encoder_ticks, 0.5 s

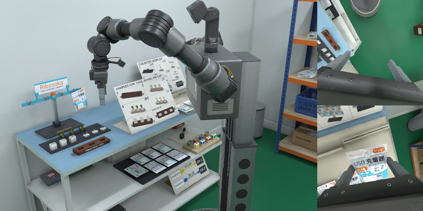R joints 82 125 -103 70 -64 -2 -85, -51 -863 948, -8 -25 -96, -84 -51 20, 93. L joints 136 18 -125 89 -74 44 154, 544 202 1233, 0 0 -100, 0 100 0, 110. Torso joints 782. Base. Camera 443 1484 1703, -9 -92 -38, -99 11 -2
2980,3475,871,2849,1324,2030,1079,93,3597,2248,629,3056,1206,2547,3795,110,782,0,0,2048

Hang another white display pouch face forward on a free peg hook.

2978,3472,874,2854,1321,2026,1085,87,3598,2251,628,3058,1206,2546,3793,110,782,18,2,2214
